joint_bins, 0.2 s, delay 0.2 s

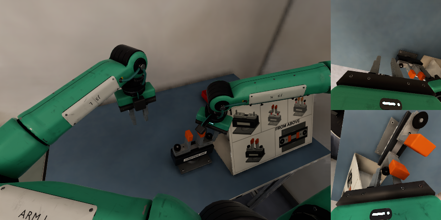R joints 98 -16 -106 81 -83 75 -64, 456 235 123, 7 -2 -100, 36 93 0, 29. L joints 118 91 -108 121 -84 99 -116, 408 484 232, -2 -2 -100, 56 -83 0, 30. Torso joints 674. Base. Camera 40 334 648, 71 12 -70, 15 -99 -2

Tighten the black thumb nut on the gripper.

128 127 128 127 129 128 135 0 128 128 128 128 128 128 128 70 128 128 128 128
